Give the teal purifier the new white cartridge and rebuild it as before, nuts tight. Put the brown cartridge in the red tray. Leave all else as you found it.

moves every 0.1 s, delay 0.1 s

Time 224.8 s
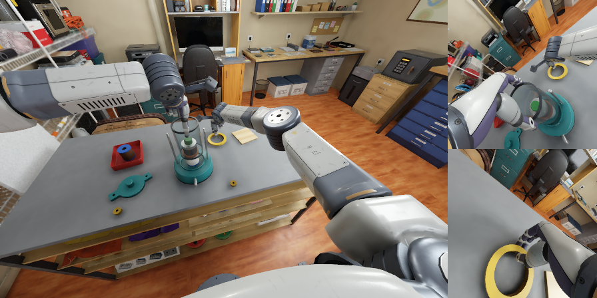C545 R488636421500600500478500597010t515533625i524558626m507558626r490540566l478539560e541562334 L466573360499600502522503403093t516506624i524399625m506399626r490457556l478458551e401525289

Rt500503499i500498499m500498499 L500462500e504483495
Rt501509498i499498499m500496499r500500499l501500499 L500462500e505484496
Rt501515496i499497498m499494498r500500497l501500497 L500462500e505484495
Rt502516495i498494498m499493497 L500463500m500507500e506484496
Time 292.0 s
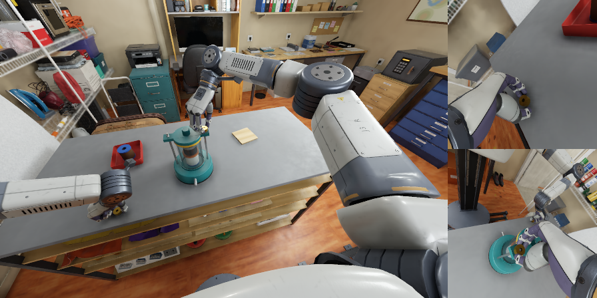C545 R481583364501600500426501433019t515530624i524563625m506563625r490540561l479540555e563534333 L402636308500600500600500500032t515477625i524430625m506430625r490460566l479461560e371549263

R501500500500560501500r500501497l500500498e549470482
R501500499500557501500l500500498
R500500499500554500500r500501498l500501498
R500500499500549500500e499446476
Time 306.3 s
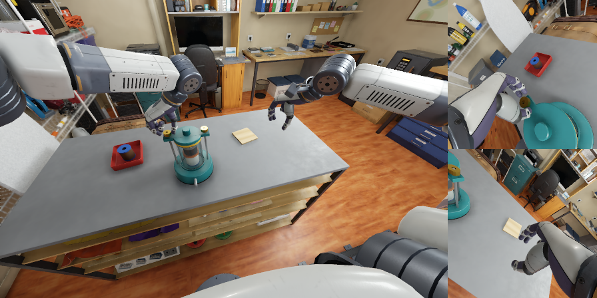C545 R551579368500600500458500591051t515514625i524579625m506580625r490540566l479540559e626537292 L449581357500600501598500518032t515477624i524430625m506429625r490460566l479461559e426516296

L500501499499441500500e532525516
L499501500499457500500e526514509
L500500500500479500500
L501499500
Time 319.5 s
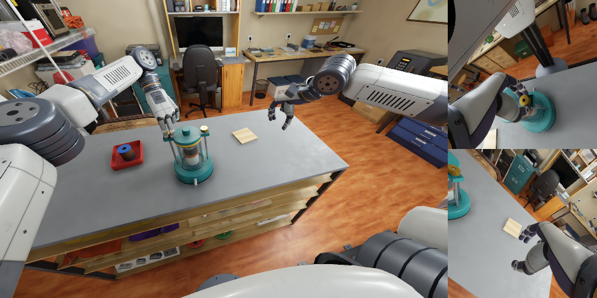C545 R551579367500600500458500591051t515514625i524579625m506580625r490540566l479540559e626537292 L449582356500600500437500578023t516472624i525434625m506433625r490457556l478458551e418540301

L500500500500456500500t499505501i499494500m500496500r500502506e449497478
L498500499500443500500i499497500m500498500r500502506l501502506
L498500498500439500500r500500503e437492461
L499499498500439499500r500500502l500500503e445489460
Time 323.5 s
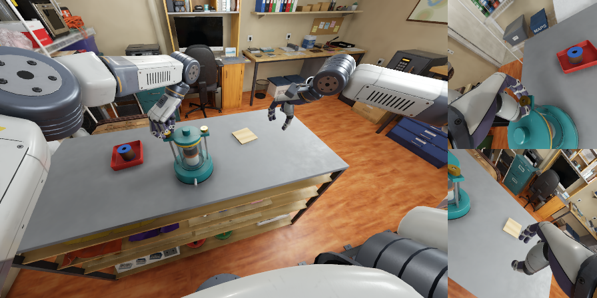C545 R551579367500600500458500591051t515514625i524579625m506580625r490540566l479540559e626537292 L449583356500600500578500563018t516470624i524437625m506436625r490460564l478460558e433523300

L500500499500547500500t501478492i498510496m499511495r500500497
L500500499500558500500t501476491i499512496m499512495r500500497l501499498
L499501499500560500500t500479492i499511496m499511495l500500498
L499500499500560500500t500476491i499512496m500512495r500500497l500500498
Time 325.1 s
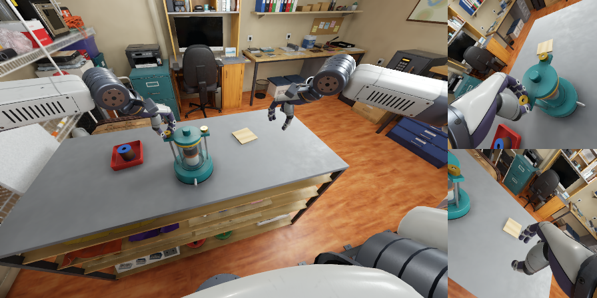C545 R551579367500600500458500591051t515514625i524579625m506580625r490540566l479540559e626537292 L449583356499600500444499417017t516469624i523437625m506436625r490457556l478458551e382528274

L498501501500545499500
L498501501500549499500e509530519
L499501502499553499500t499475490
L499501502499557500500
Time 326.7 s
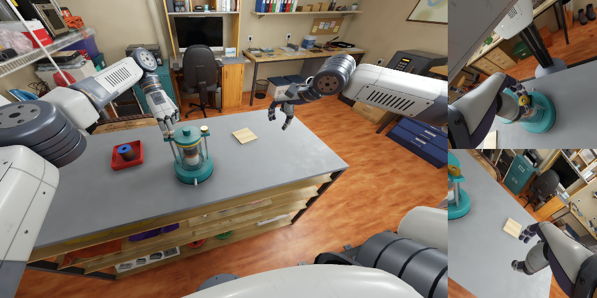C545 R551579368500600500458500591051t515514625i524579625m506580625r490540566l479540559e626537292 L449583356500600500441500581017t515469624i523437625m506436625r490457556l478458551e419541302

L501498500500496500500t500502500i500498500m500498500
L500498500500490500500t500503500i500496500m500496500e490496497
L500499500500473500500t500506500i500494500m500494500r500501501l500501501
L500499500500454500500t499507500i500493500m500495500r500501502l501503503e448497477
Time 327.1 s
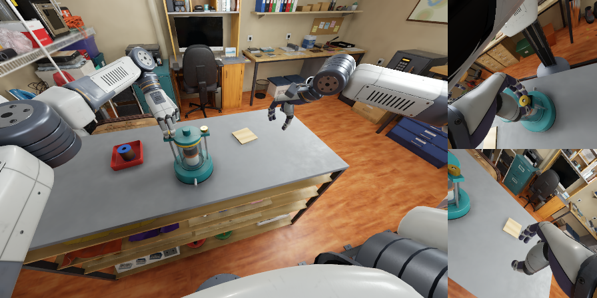C545 R551579367499600500458500591051t515514625i524579625m506580625r490540566l479540559e626537292 L449582356499600500430499571025t516472624i523433625m506432626r490457556l478458551e415540300

L499500500500442500500t499505500i500496500m501498500r500502506l500501504
L498499499500440499500t500502500i500499500r500501504l501502506e439492461
L499499499500439499500r500503504
L500499499500439499500r500501505l500500503e455481459
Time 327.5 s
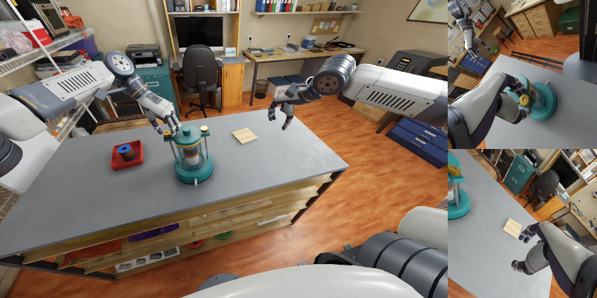C545 R551579367500600500458500591051t515514625i524579625m506580625r490540566l479540559e626537292 L449582356499600500400499503033t515477624i523429625m506429626r490459561l478461557e393537287

L501500499501441499500l500500502
L501500499501444499500
L501499499501449499500r500500502e492461475
L501499500501455499500r500500501l501500501e507450482
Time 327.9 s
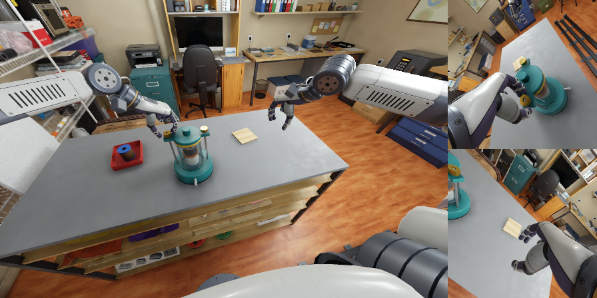C545 R551579368500600500458500591051t515514625i524579625m506580625r490540566l479540559e626537292 L449583356500600500424500435033t515477624i523429625m507430626r490460565l478461558e384527275

L501499500500457500500
L501500499500458500500
L500500499500458500500
L500500500500458500500e533464502
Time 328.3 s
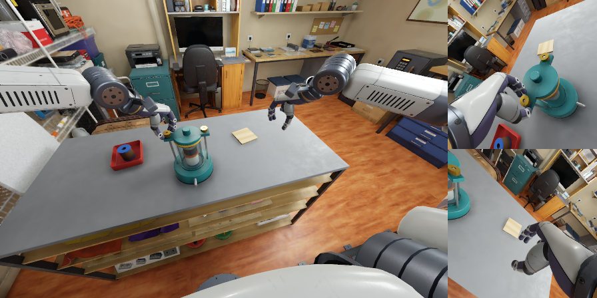C545 R551579368500600500458500591051t515514625i524579625m506580625r490540566l479540559e626537292 L449582356500600500469500405033t515477624i523429625m507430626r490460566l479461559e392507271

L500500501500453500500e525485511
L501500501500448500500e519503520
L501500501500443500500
L501500501500441500500
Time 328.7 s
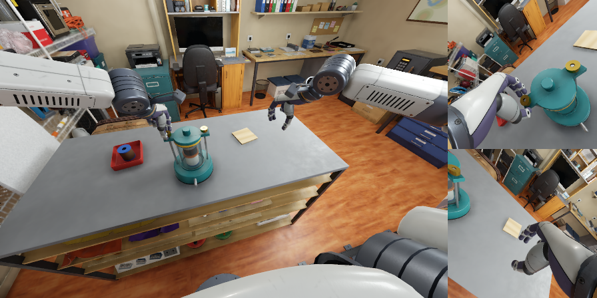C545 R551579368500600500458500591051t515514625i524579625m506580625r490540566l479540559e626537292 L449583356500600500534500406033t515477624i523429625m507430626r490460566l479461559e402504277

L502500501500440500500e541507531
L502500500500439500500e530528536
L501501500499439500500e528535536
L499502500499439500500
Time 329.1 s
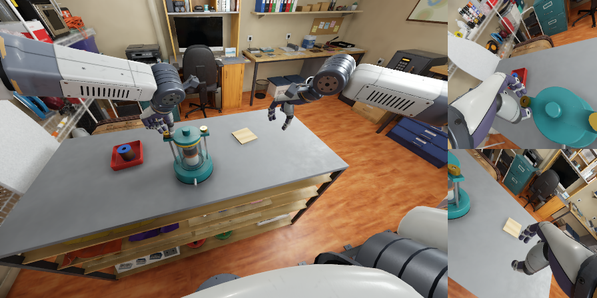C545 R551579368500600500458500591051t515514625i524579625m506580625r490540566l479540559e625537292 L449582356500600501590500457033t515477624i523429625m507430626r490460566l479461559e414510289

L500502500499438500500e542520526
L502501499499439500500
L502499500499440500500
L500501499499440500500e530527517
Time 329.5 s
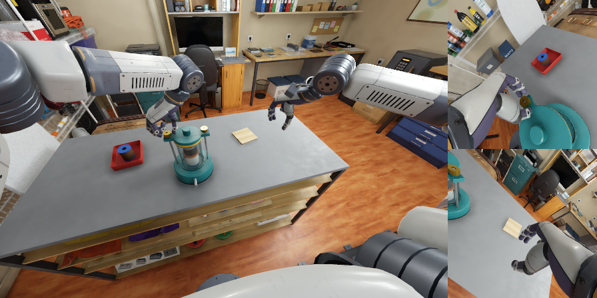C545 R551579368500600500458500591051t515514625i524579625m506580625r490540566l479540559e625537292 L449582356500600500593500536033t515477624i523429625m507430626r490460566l479461559e429519298

L499501500500456500500e524515510
L499501500500477500500
L500499500
hold
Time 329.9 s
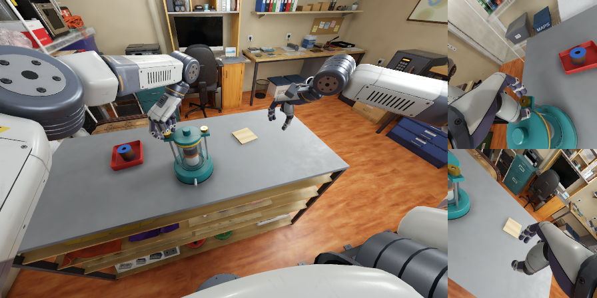C545 R551579367500600500458500591051t515514625i524579625m506580625r490540566l479540559e626537292 L449582356500600500572500569033t515477624i523429625m507430626r490460566l479461559e435523301

hold
L500501501t500495500i500505500m500506500
hold
L500501500500501500500t500495500m500506500
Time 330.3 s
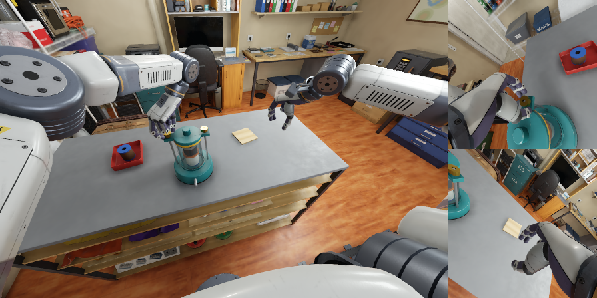C545 R551579367500600500458500591051t515514625i524579625m506580625r490540566l479540559e626537292 L449583356500600500572500569026t515474624i523433625m507434626r490460566l479461559e435523300

L501501499t500495500i500505500m500506500
L500501500500502500500i500505500m500501499
L500501500500503500500t499501500
L500501501500505500500t500494498i500502499m499505498e496502500
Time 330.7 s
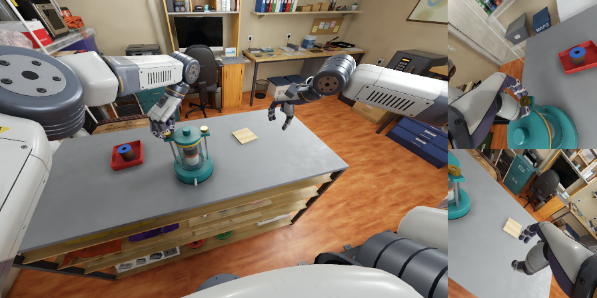C545 R551579368500600500458500591051t515514625i524579625m506580625r490540566l479540559e626537292 L449583356500600500574500567021t516472625i524437626m507435626r490460566l479461559e435523301

L501501500500510500500t501483495i499506498m499511497r500500498l500500498e491502499
L500501500500527500500t502479493i499508497m499512496r500500497
L500500500500545499500l501500497
L500500500500557500500t500479493i499509497m500512495r500500497
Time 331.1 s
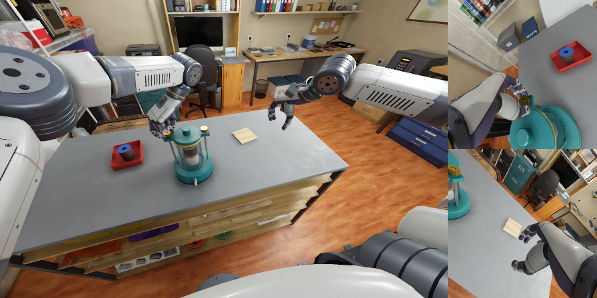C545 R551579367499600500458500591051t515514625i524579625m506580625r490540566l479540559e626537292 L449583356500600500591500541018t517470624i524437625m506437625r490460564l479461557e429520299

L500500499500560500500t500478493i498510497m500513495r500500497l501499498
L500500500500561500500t499476491i498511496m500514494l500500498
L500500500500560499500t500473490i498512496m500515494r500500497l500500498
L500500499500559499500l500500498
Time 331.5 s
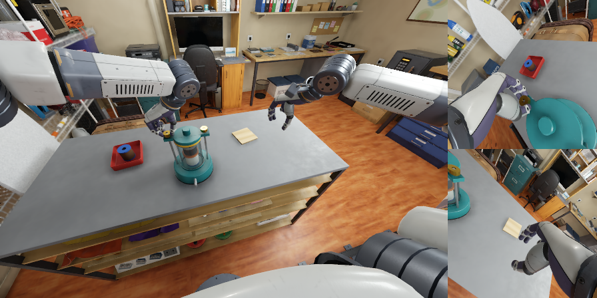C545 R551579368499600500458500591051t515514625i524579625m506580625r490540566l479540559e626537292 L449583356500600500593500463017t517470624i523438625m506437625r490460561l479460555e415514291

L499500499500560500500t499476491i499510497m500513495r500499497l500499498e451498472
L499500499500560500500t498481494i499508498m499511496l500499498
L500500499500559500500t498479492i498509497m499512495r500499498l500499498e452510471
L499501500500558499500t499476491i498511496m499514494r500499498
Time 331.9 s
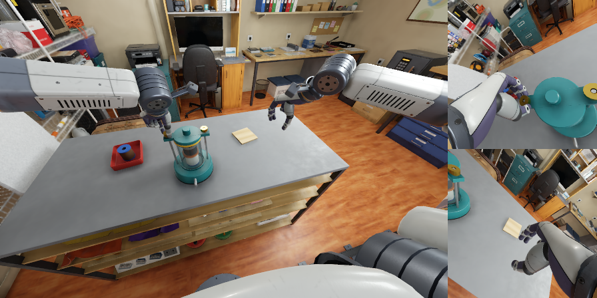C545 R551579367499600500458500591051t515514625i524579625m506580625r490540566l479540559e626537292 L449583356500600500539500408017t517469624i524438625m506437626r490459558l479459552e396515281

L499501500500556499500t499473489i498512495m500515493l500499499e462520477
L499500500500552499500r499499499
L499500500500547499500i498512496r499498499
L499500500500544499500t499474490
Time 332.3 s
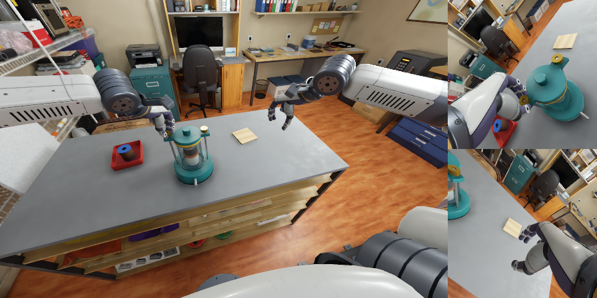C545 R551579367499600500458500591051t515514625i524579625m506580625r490540566l479540559e626537292 L449583356500600500471500404017t517469624i524438625m507436626r490458556l478458551e384524274

L499500500500544499500e490525500
L499500501500544500500
L499501501500545500500
L499501501499549500500e510530520
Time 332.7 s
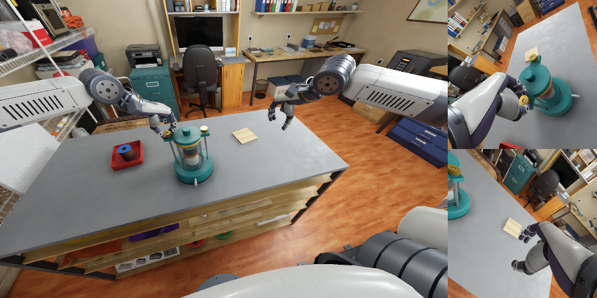C545 R551579368500600500458500591051t515514625i524579625m506580625r490540566l479540559e626537292 L449583356499600501424500435017t517469624i524438625m507437626r490457556l478458551e382534276

L499501501499553500500
L499501501499557500500
L499501501499559500500e541516538
L499501501499561500500
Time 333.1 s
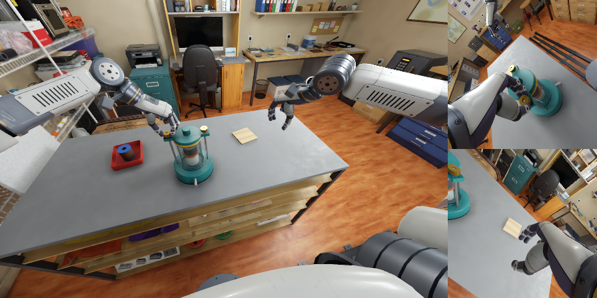C545 R551579368500600500458500591051t515514625i524579625m506580625r490540566l479540559e626537292 L449583356500600501400500502017t517469624i524438625m507436626r490457556l478458551e391543287

L500500501499559500500e558502538
L500501501498552500500
L500500501499544501500
L500501501499538501500e548490518
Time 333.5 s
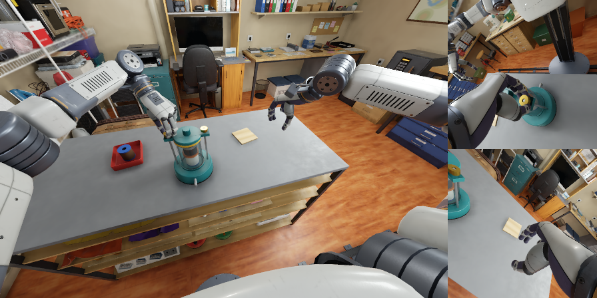C545 R551579368500600500458500591051t515514625i524579625m506580625r490540566l479540559e626537292 L449583356501600501424500565017t517469624i524438625m507436626r490457556l478458551e411544299

L500500500499526501500
hold
hold
hold
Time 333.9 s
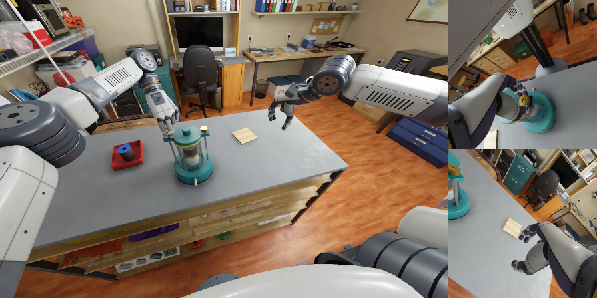C545 R551580368500600500458500591051t515514625i524579625m506580625r490540566l479540559e626537292 L449583356501600500441500581017t517469624i524438625m507436626r490457556l478458551e419541301

hold
L500499501t499485495i499507498m499509497
L500498501500498501500t500499500i500501500m500501500
R500500500 L500498500500496500500t500502500i500498500m500498500
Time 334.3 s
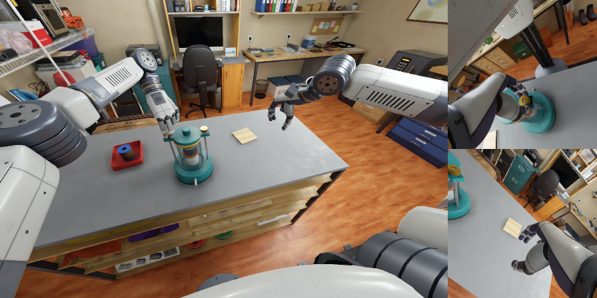C545 R551579368500600500458500591051t515514625i524579625m506580625r490540566l479540559e626537292 L449583356500600500440500580018t516470624i525437625m507435626r490457556l478458551e420541302

L500498500500490500500t500504500i500496500m500496500
L500499500500473500500t500507500i499493500m500494499r500501502l500501501e469497488
L499500500500454500500t499506500i499493500r500501504l501502503
L498500499500441500500t499504500m500497499l501503504e435496467
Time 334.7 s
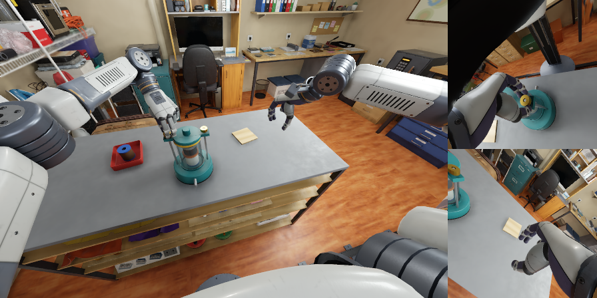C545 R551579367499600500458500591051t515514625i524579625m506580625r490540566l479540559e625537292 L449583356499600500418499558031t516476624i524430626m507430626r490458558l478459552e409540297

L499499498500438499500t499501500i500499500r500501506l501501505
L500499499500438499500m499501500e445486457
L501499499501438499500r500500503l500500502
L501499499501441500500r500500502l500500502
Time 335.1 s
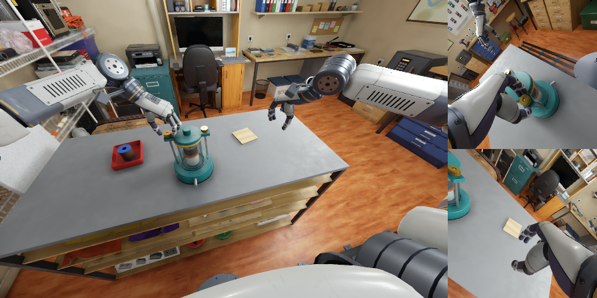C545 R551579367500600500458500591051t515514625i524579625m506580625r490540566l479540559e626537292 L448583356499600499402499481033t515477624i524429625m506429625r490459563l479460557e389536283

L501499499501445499500r500500502e480467469
L501499499501450499500l500500502e495455476
L500500500501453499500
L501500499500456499500r500501501e519447488
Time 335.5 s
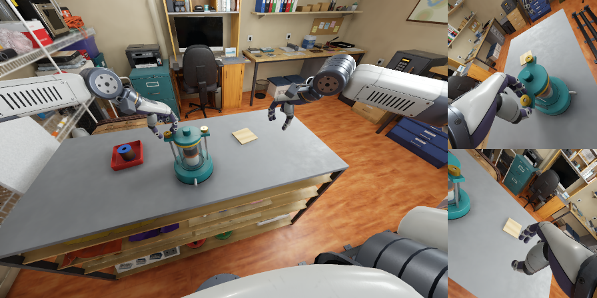C545 R551579367500600500458500591051t515514625i524579625m506580625r490540566l479540559e626537292 L449583356500600500435500424032t515477624i524429625m506430625r490459565l478461559e385521273

L501500500500457500500
L501499500500458500500
L501500500500458500500e529472504
L501500500500454500500e519494512
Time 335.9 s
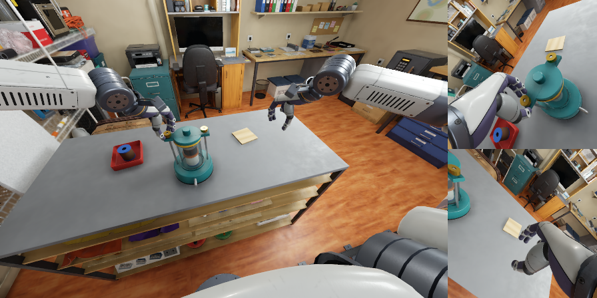C545 R551579367500600500458500591051t515514625i524579625m506580625r490540566l479540559e625537292 L449583356500600500485500401032t515477624i524429625m506430625r490460566l478461559e396504272

L500500501500447500500e517507521
L500500502500442500500
L501500501500439500500
L502499501500438500500e545504531
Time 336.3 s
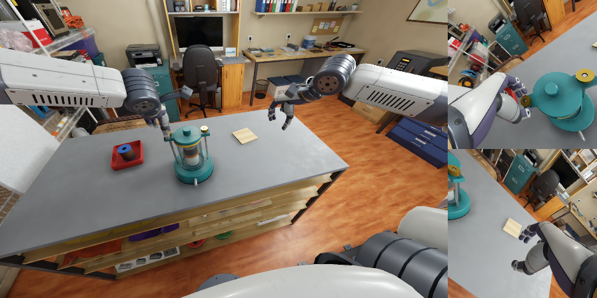C545 R551579367500600500458500591051t515514625i524579625m506580625r490540566l479540559e626537292 L449583356500600500554500416032t515477624i524429625m506430625r490460566l478461559e407504280

L503499500500438500500e533526535
L501501500499437500500e529536536
L499503500499438500500
L499502500499438500500e541520525
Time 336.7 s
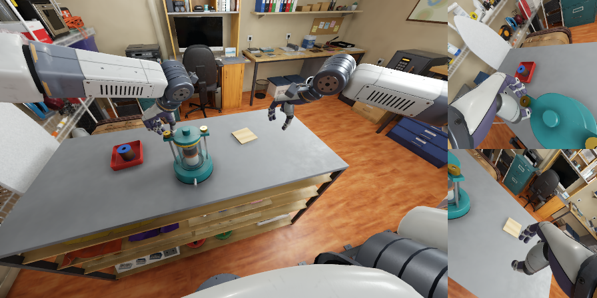C545 R551579367500600500458500591051t515514625i524579625m506580625r490540566l479540559e626537292 L449582356500600501598500481032t515477624i524429625m506430625r490460566l478461559e419514293

L501501499499438500500
L502499499499438500500
L500501499499440500500e534523515
L499501500500453500500e531510508
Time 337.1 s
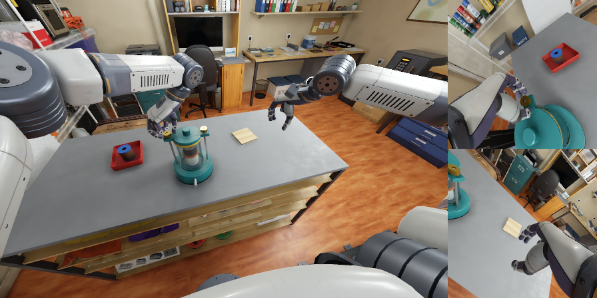C545 R551580367500600500458500591051t515514625i524579625m506580625r490540566l479540559e625537292 L449583356500600500581500559032t515477624i524429625m506430625r490460566l478461559e432523300

L499500501501474500500
hold
hold
L500500500
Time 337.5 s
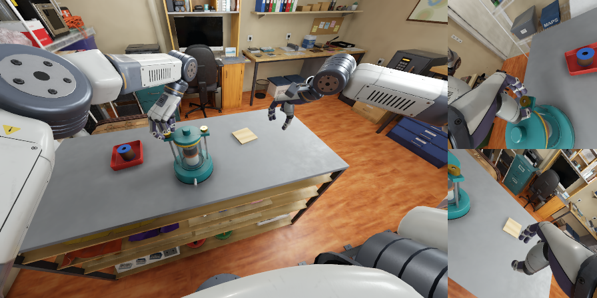C545 R551579368500600500458500591051t515514625i524579625m506580625r490540566l479540559e626537292 L449582356500600500565500576032t515477624i524429625m506430625r490460566l478461559e437523301

Lt500495500i500505500m500505500
L500501501
Lt500495500i500506500m500505500
L500502500500501500500t499495500i500506500m500505500
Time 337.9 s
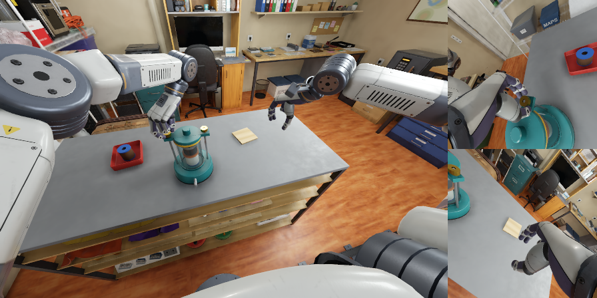C545 R551579367500600500458500591051t515514625i524579625m506580625r490540566l479540559e626537292 L449582356500600500566500575023t516472624i524434626m506434625r490460566l478461559e437523301

L500502500500502500500t499496500i500506500m501500500
L500502500500503500500t500499500i500501500m500501500
L501501500500503500500t501489497i499505498m500505498r500500499l501500499
L501501500500505500500t502479492i498509496m499511495r500500497l501500497e496501501
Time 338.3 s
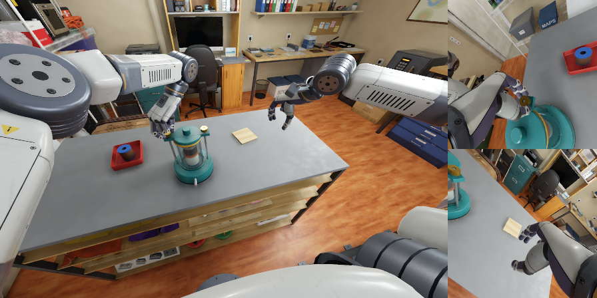C545 R551579367500600500458500591051t515514625i524579625m506580625r490540566l479540559e626537292 L449583356500600500568500573020t515471625i524437626m506435626r490460566l478461559e437523301

L500501500499510500500t503472489i497514495m499514494e492502500
L500501500499528500500t502481494i498510497m500510496r500500497e480498496
L500500500500546500500t501483494r500500497l501500498
L500500500501559499500t501480493i498511496l501499498
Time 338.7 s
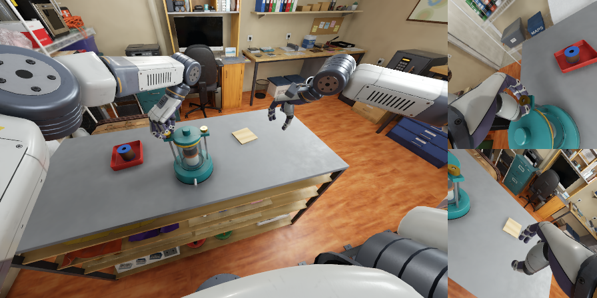C545 R551579367499600500458500591051t515514625i524579625m506580625r490540566l479540559e625537292 L449583356500600500588500548018t516469624i524437625m506436625r490460562l479461556e431521299

L500500500500562499500t501477492i498512496m500511496r500500497l500499498
L500501500500562500500t501474490i498513495m500512495r500500497l500500498
L500500500500563500500l500500498
L499500500500563500500r500499497l500499498
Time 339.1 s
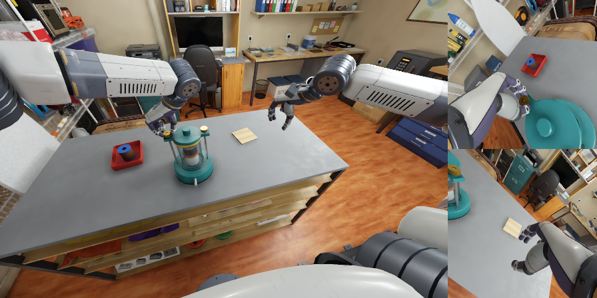C545 R551579367499600500458500591051t515514625i524579625m506580625r490540566l479540559e626537292 L449583356500600500595500468017t515469624i524438625m506436625r490460559l479460553e416514292

L499500500500563500500l500499498
L499500500500562500500e447505470
L499501500500561499500
L499500500500560499500r500498499l500499499e454515471
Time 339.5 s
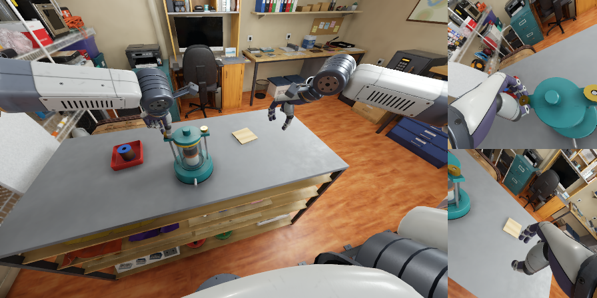C545 R551579367499600500458500591051t515514625i524579625m506580625r490540566l479540559e626537292 L449583356500600500541500409017t516469624i524438625m506437625r490459557l478459551e397515281

L499501500500556499500
L499500500500553500500
L499500501500548499500
L499500501500545499500
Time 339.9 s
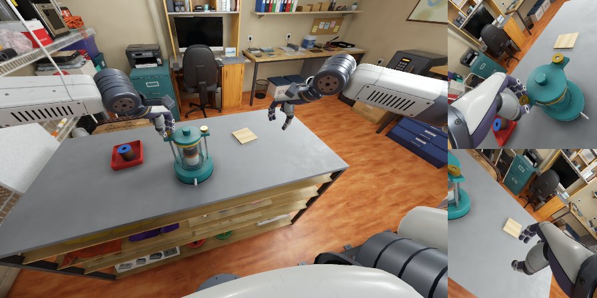C545 R551579367499600500458500591051t515514625i524579625m506580625r490540566l479540559e626537292 L449583356500600500471499404017t516469624i524437625m506437625r490458556l478458551e384524274

L500500501500545499500e488539503
L500500501501547500500e493551510
L500500501501542500500e499551513
L500500500500527499500
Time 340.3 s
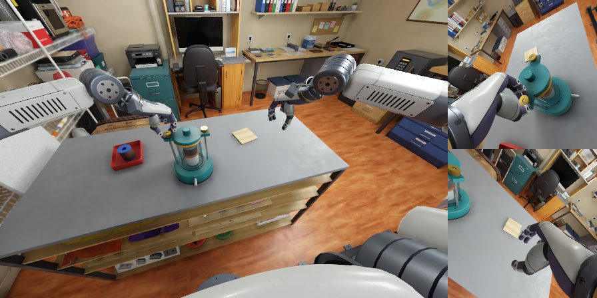C545 R551579367500600500458500591051t515514625i524579625m506580625r490540566l479540559e626537292 L449583356500600500424500435017t518469624i524437625m506437625r490458556l478458551e381540276

hold
Lt497475490r499499500
hold
Lt497477491i498512496m500510496
Lt498489497i499505499m500505498
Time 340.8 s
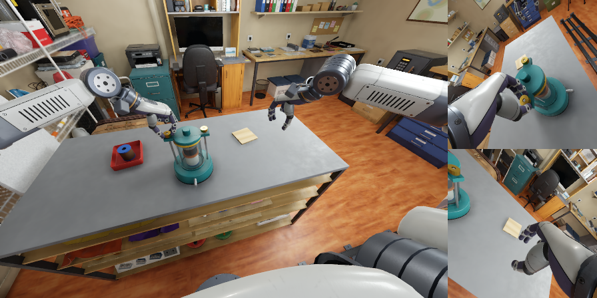C545 R551579367500600500458500591051t515514625i524579625m506580625r490540566l479540559e626537292 L449583356501600500418500443017t519469624i524437625m506437625r490457556l478458551e382544277

Lt500501500i500499500m500499500r501501500
Lt500503500i500498500m500497500
L500500500t500504500i500496500m500496500
L500494500t498513500i500487500m500487500r500501502l500501501
L499485500t497515500i500486500m500486500r499501504l501502505
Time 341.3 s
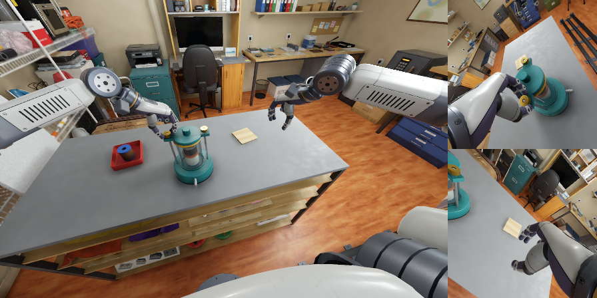C545 R551579367500600500458500591051t515514625i524579625m506580625r490540566l479540559e626537292 L449583356501600500418500443028t519475624i524432625m506431625r491458556l478458551e382543278

L494475497500497501500t497512500l500502504
L486470493500494501500t497505500r500501507l501502504
L475471487500488500500r500501505l500501504
L464475482500483500500r500501505
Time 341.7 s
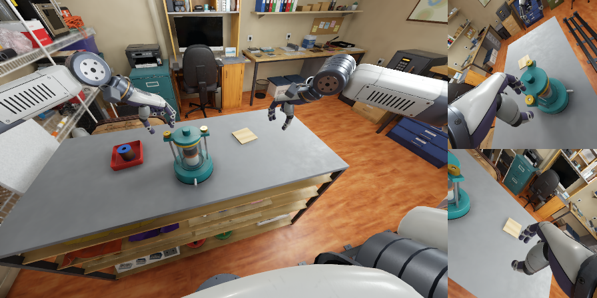C545 R551579367499600500458500591051t515514625i524579625m506580625r490540566l479540559e625537292 L444573354500600500422500437050t515486624i524421625m506420625r490460563l479461556e379539274

L458481478500480500500r500500502l500500503
L456482477500480500500e477490460
L458483478500480500500r500500501e480491461
L459483479500481500500e483493463
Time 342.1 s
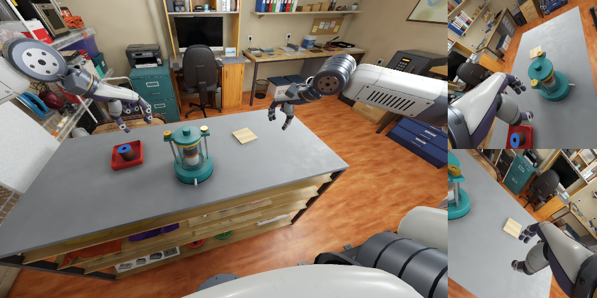C545 R551579367500600500458500591051t515514625i524579625m506580625r490540566l479540559e626537292 L428565346500600500441500419050t515486624i524421625m506420625r490460566l478461559e370535259

L466486483500484500500
L473490487499488500500
L485494492499493500500
L493498497
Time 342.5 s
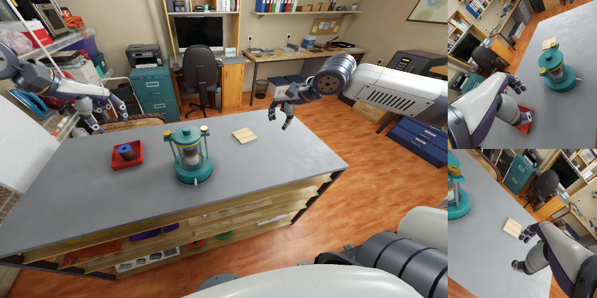C545 R551579368499600500458500591051t515514625i524579625m506580625r490540566l479540559e626537292 L417561340501600500456500410050t515486624i524421625m506420625r490460566l478461559e367535250

L499499500500499501500
hold
hold
hold
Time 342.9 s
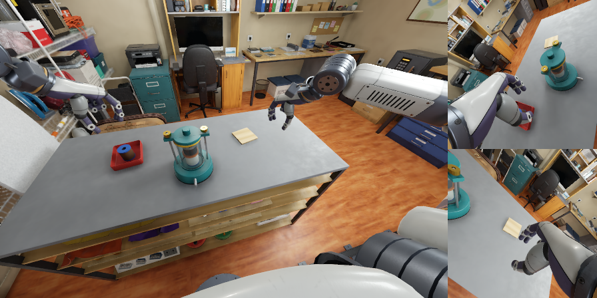C545 R551579367500600500458500591051t515514625i524579625m506580625r490540566l479540559e626537292 L417561340500600500457500410050t515486624i524421625m506420625r490460566l478461559e366534250

hold
hold
hold
hold
